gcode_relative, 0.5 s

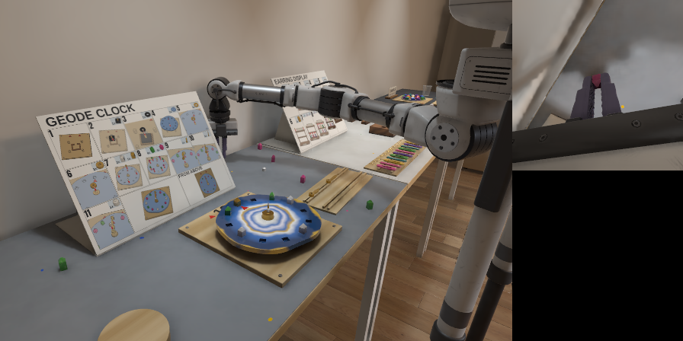R 894 179 35, 0 0 -100, -48 -88 0, 11. Base. Camera -14 777 426, 71 -59 -38, -64 -77 1

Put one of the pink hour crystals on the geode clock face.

G91 G1 X-84.3 Y17.8 Z45.6 A0.0 B0.0 C0.0 S0.0
